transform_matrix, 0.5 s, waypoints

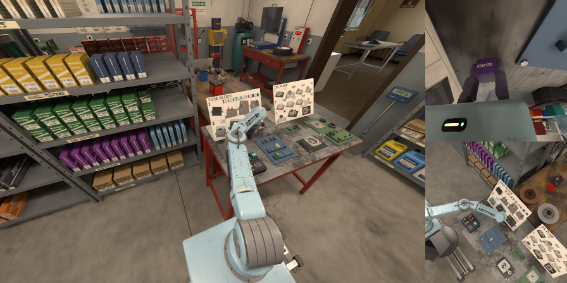R 618 -388 894, -5 11 -99, -92 -40 0, 27. Base. Camera 16 153 1581, 67 -27 -69, -38 -93 0
matrix: 0.398 -0.916 -0.048 0.618 -0.909 -0.401 0.112 -0.388 -0.121 -0.001 -0.993 0.894; gripper: 0.027
base: 0.000 0.000 0.000

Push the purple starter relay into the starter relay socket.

matrix: 0.584 -0.811 -0.037 0.587 -0.808 -0.586 0.064 -0.377 -0.074 -0.007 -0.997 0.965; gripper: 0.000
